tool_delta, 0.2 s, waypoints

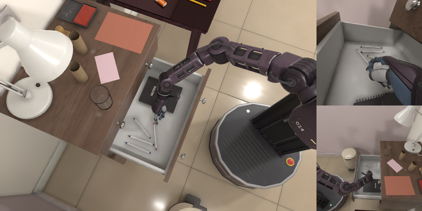R 25 1125 312, 36 89 -27, -79 14 -60, 0, tips 28 66 79, 24 92 102, 4 34 53, -8 31 49, -18 31 46. Camera 1657, 0 95 31, 100 0 0

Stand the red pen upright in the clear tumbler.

R500500500t498477520i495499502m501500503r500501501l500500500
